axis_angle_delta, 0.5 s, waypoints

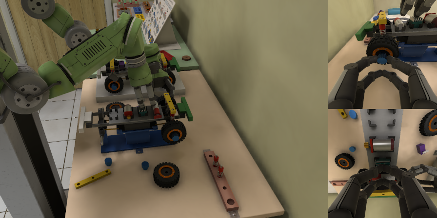R 351 -68 164, 17 0 -99, 0 100 0, 0, tips 19 -3 144, 18 5 144, -18 5 146, -18 -4 146. L 426 49 78, 8 -90 -43, -99 -4 -9, 16, tips 19 15 146, 18 -17 146, -18 -5 143, -18 5 144. Base. Camera 281 -809 670, 14 80 -58, 99 -17 0

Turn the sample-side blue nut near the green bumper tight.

right position: -0.1 -0.1 -0.9; rotation: -0.73 -0.53 -0.43 0.2; thumb: 0.0 2.8 -1.9; index: 0.0 -4.1 -3.1; middle: 0.0 -4.2 -3.3; ring: 0.0 4.2 -3.4
left position: 0.4 -0.1 0.0; rotation: 0.05 -0.97 -0.22 9.7; gripper: 0.5; thumb: 0.1 0.0 0.0; index: 0.0 -0.1 0.0; middle: 0.0 0.0 0.0; ring: 0.0 0.1 0.0
base: 0.0 0.0 0.0
